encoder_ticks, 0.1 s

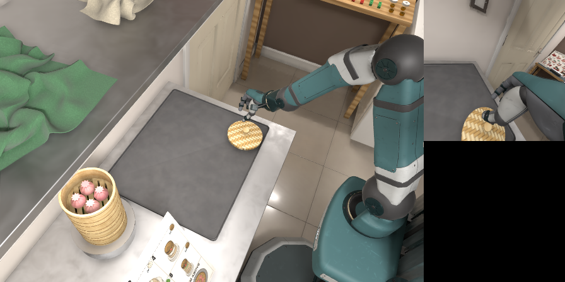R joints 26 21 130 -13 29, 524 -198 146, 26 19 -95, 66 -75 3, 20, tips 15 23 124, 15 71 126, 6 43 74. Torso joints 691. Base. Camera 300 545 1016, 24 -54 -81, -87 -49 7
2349,2290,3524,1897,2373,20,15,23,124,15,71,126,6,43,74,691,0,0,2048

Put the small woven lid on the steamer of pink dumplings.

2378,2348,3552,1804,2373,19,15,23,124,15,71,126,6,43,73,691,0,0,2048
